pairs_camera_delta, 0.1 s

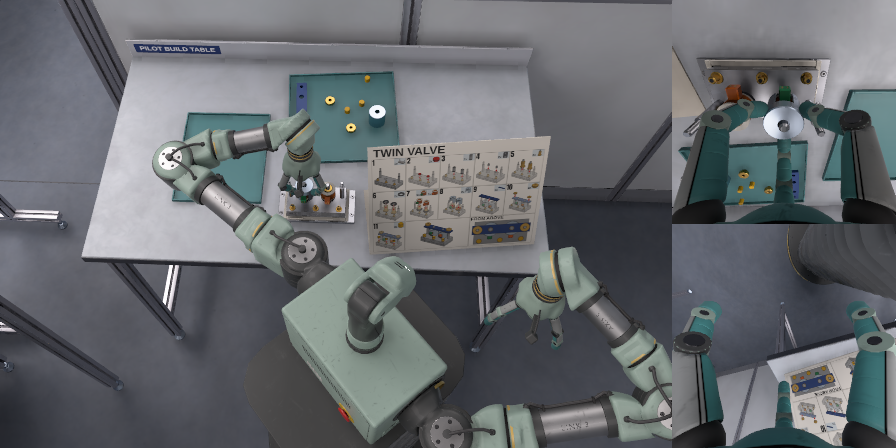R 403 192 1297, 2 46 89, -62 -69 37, 142, tips 0 -82 147, 71 41 147, -71 41 147. L -81 -97 1560, 1 46 89, -89 41 -21, 41, tips 0 28 146, 25 -15 146, -25 -14 146. Base. Camera 1436, -2 -45 -89

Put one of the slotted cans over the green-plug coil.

R: position x=+0 y=+0 z=+0 | L: position x=+0 y=+2 z=+5 rotation rx=+0.1 ry=+0.1 rz=+0.0 grip=-15 thumb thumb_x=+0 thumb_y=-13 thumb_z=-5 index index_x=-16 index_y=+9 index_z=-6 middle middle_x=+17 middle_y=+9 middle_z=-7 | base forward=+0 left=+0 turn_left=+0.0
